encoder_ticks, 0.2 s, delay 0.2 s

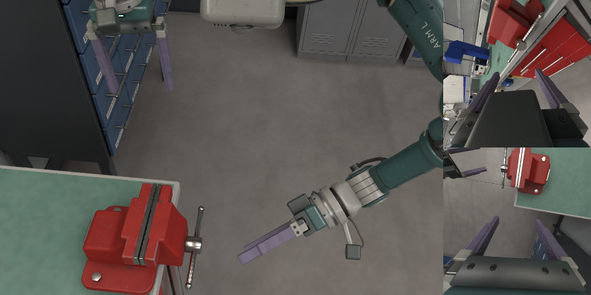R joints 91 2 -77 76 -90 97 25, 346 39 1168, -1 11 -99, 75 -66 -7, 80. L joints 26 71 -98 94 -88 -46 94, 323 291 947, 87 -28 -40, -48 -34 -81, 80. Torso joints 715. Camera 559 511 1607, -40 -50 -77, -78 62 0
3088,2076,1169,2911,1027,3152,2334,80,2341,2859,930,3123,1047,1523,3120,80,715

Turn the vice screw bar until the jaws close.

done
